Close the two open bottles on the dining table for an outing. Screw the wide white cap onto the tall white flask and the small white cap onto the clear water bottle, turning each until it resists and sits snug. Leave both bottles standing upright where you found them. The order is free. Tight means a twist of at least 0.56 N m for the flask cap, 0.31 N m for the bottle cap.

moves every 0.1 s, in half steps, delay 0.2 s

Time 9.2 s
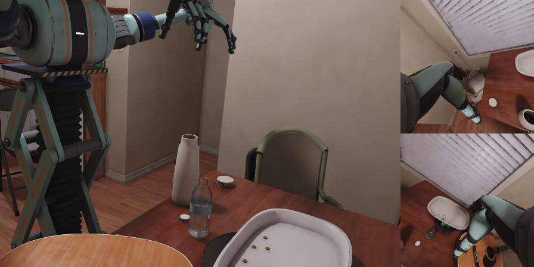C516 R487500469500600500586500449096t515488623i521606624m504606625r487607622e404473429 L510510557500600500402500483096t515512623i521394624m504394625r487393622e483478636

R498544486513500494500t500514503i500492502m500496500 L485576448500492500500t500490501i500510501m500510500r500510500
R499550482514500492500t500501500i500498500m500498500r500499500 L485578434501490502500t500489500i500510500m500511500r500510500
R498554480514500492500t500506501i500498500 L481574422501490502500t500490500i500510500m500511500r500511500e542504396
R498554478514500492500t500495499i500505499m500499500 L478566419500490500500t500489500i500510500m500511500r500511500e536500389
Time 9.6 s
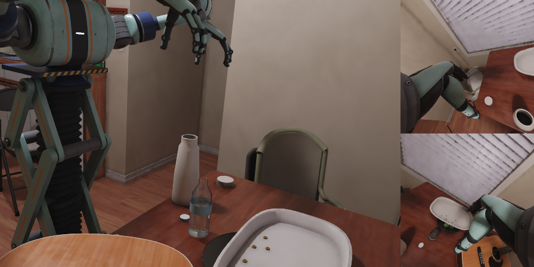C516 R487508467504600506586500449089t515496625i521598626m504603625r488602622e402477425 L508522549500600500403500478085t515503624i521404626m504402625r488402622e487479630

R498552478516500491500 L477560415498490499500t500489500i500511500m500511500r500511500e526490382
R498552478516500491500 L477556413498490501500t500494500i500504500m500505500r500505500e520494377
R498552478514500492500 L477552413500490500500t500496500i500504500m500505500r500505500e517510378
R499554475514500490500 L477554409500492500500m500501500r500503500e512526378
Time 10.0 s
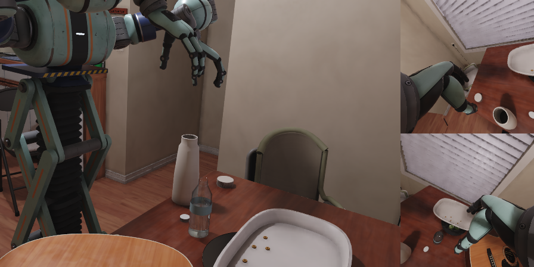C516 R488518463509598516586500449092t515493625i521599626m504602625r488602622e396488418 L505535533500600500404500471062t515492624i521415626m504415625r488414622e494478608

R499554475516500489500 L479558412500492500500t500489499i500507499m500503499
R499552475516500491500 L480564418498490501500t500499500i500502500m500502500
R499552475516500491500 L481572426498490499500t500495500i500503500m500503500
R499552475516500491500 L482580439498490499500t500503500i500498500m500500501
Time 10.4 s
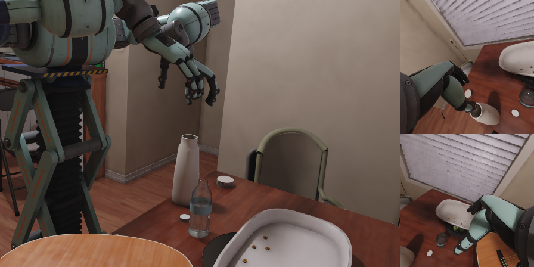C516 R488531457517595528586500449094t515492624i521600626m504602625r488602622e388498413 L501549512500600501407500464049t515484624i521421625m504419625r488419622e496481584

R499554475516500491500 L486592452500490500500t500502500i500499500e489562420
R499554475516500491500 L490600465500488500500m500499500
R500556477516500491500 L494602479498490499500
R498554480516500489500 L495604489498490499500
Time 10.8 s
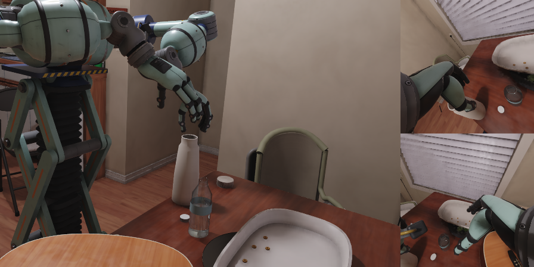C516 R489543452522589539586500450094t515492624i521600626m504602625r488602622e381507410 L498568499500600501410500457050t515485624i521420625m504420626r488419622e494491566

R499556484516500489500 L496606493500490500500
R498556486516500491500 L494606493500490500500
R498558486516500491500 L493606492498492499500
R496558487516500491500e502530506 L496606493498492499500
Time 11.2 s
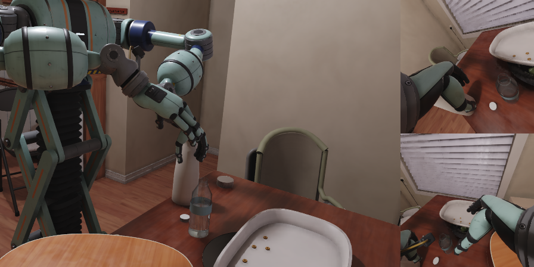C516 R490555448528582549587500450094t515492624i521600626m504602625r488602622e374516409 L497590496500600501414500450051t515486624i521420625m504420625r488419622e493507558

R497558490514500492500 L496600493500492500500
R498558492514500490500 L496596493500490500500
R496562495516500491500 L494582495499492498500
R495556497514502492500 L495562497498494499500
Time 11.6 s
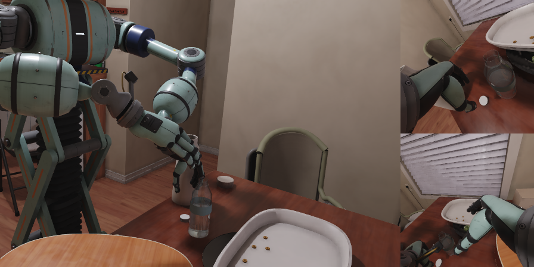C516 R490567445533575558587500450094t515492624i521600626m504602625r488602622e371522410 L497613494500600501417500444051t515486624i521420625m504420625r488419622e488523552

R494534502509502495500 L496534499
R495510506503500497500
hold
hold
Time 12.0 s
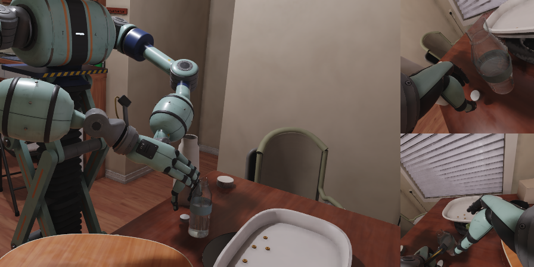C516 R490577444537568564587500450094t515492624i521600626m504602625r488602622e369528411 L497625493500600500419500441051t515486624i521420625m504420625r488419622e483533549

hold
hold
R496498507
R495498510
hold
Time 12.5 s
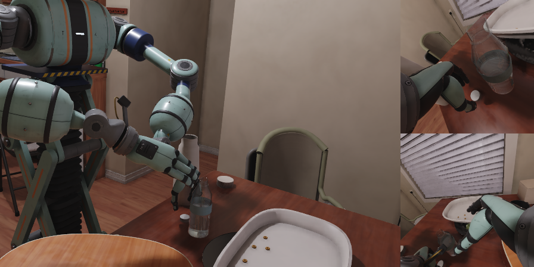C516 R490577444537567564587500450094t515492624i521600626m504602625r488602622e369528411 L497625493500600500419500441051t515486624i521420625m504420625r488419622e483533549

hold
hold
L500514500t500497500i500503500m500504500r500503500
L504530499t500494500m500502500r500504500
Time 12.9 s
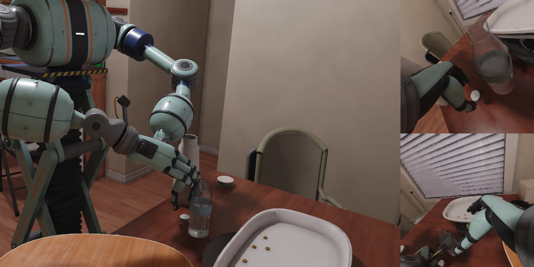C516 R490577445537567564587500450094t515492624i521600626m504602625r488602622e369528411 L497625493500600500419500441051t515486624i521420625m504420625r488419622e483533549

R495498506 L502536499t500499500i500501500m500501500r500501500e471544488
L499530502t500498500i500501500m500501500r500502500e473546493
L497526505t500491499i500506500m500504500r500501500e475538493
L497520505t500499500i500501500m500501500
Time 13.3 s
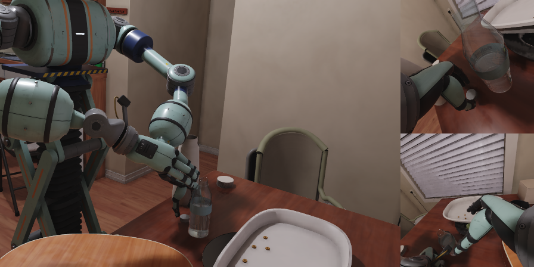C516 R490577444537567564587500450094t515492624i521600626m504602625r488602622e369528411 L497631492500600500419500441046t515483624i521422625m504422625r488422622e480537548

L497510503t500502500
Lm500499500
hold
hold
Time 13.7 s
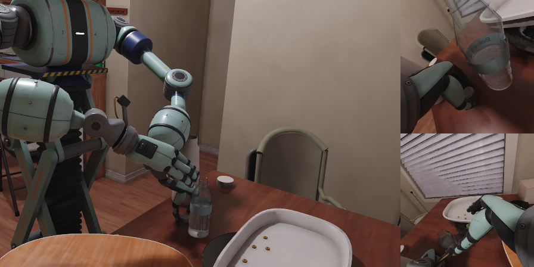C516 R489577444537567564587500450094t515492624i521600626m504602625r488602622e369528411 L497635492500600500419500441042t515481624i521424625m504423625r488423622e478542549

Lt500498500i500502500m500502500r500502500
Lt500495500i500505500m500505500r500505500
Lt500491500i500508500m500508500r500508500
Lt500489500i500510500m500510500r500510500
Lt500498500i500502500m500501500r500506500
Lt500496499i500503499m500501499r500506500
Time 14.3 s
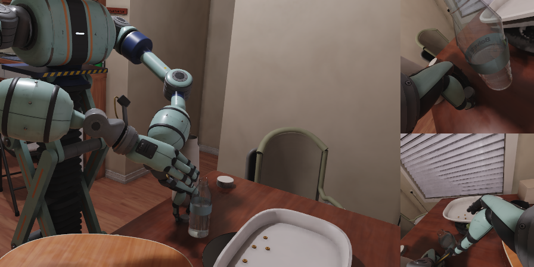C516 R489577444537567564587500450094t515492624i521600626m504602625r488602622e369528411 L497635492500600500419500441035t515478624i521428625m504428625r488428622e478542549

Lt501491498i500505499m500502499r500503500
Lt501486497i500508498m500505499r500503500
hold
Lt500493498i500506499r500502500
